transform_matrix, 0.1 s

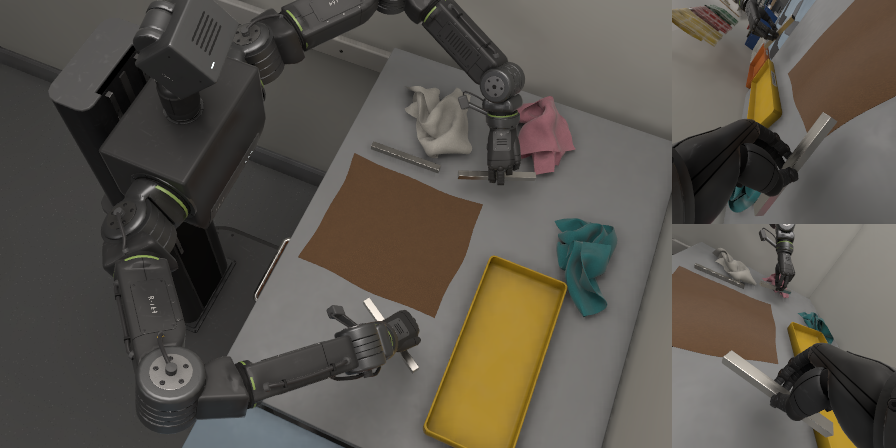R 508 -139 941, -12 7 -99, 54 84 0, 7, tips 12 29 104, 19 49 105, 5 49 104, -9 36 47, -18 35 43. L 578 281 917, 20 7 -98, -30 95 1, 7, tips 14 -30 104, 20 -50 105, 4 -49 104, -9 -36 47, -18 -35 42. Base. Camera 600 -566 2172, -20 43 -88, 91 41 -1
right matrix: -0.832 0.542 -0.117 0.508 0.537 0.840 0.074 -0.139 0.139 -0.001 -0.990 0.941; gripper: 0.007; thumb: 0.012 0.029 0.104; index: 0.019 0.049 0.105; middle: 0.005 0.049 0.104; ring: -0.009 0.036 0.047; little: -0.018 0.035 0.043
left matrix: -0.933 -0.299 0.199 0.578 -0.291 0.954 0.073 0.281 -0.211 0.010 -0.977 0.917; gripper: 0.007; thumb: 0.014 -0.030 0.104; index: 0.020 -0.050 0.105; middle: 0.004 -0.049 0.104; ring: -0.009 -0.036 0.047; little: -0.018 -0.035 0.042
base: 0.000 0.000 0.000

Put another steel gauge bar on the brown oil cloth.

right matrix: -0.766 0.634 -0.109 0.511 0.628 0.773 0.087 -0.133 0.139 -0.002 -0.990 0.943; gripper: 0.000; thumb: 0.018 0.069 0.078; index: 0.016 0.026 0.092; middle: 0.003 0.028 0.091
left matrix: -0.871 -0.456 0.184 0.562 -0.446 0.890 0.096 0.257 -0.208 0.002 -0.978 0.928; gripper: 0.000; thumb: 0.018 -0.069 0.078; index: 0.016 -0.028 0.093; middle: 0.004 -0.030 0.092; ring: -0.009 -0.035 0.047
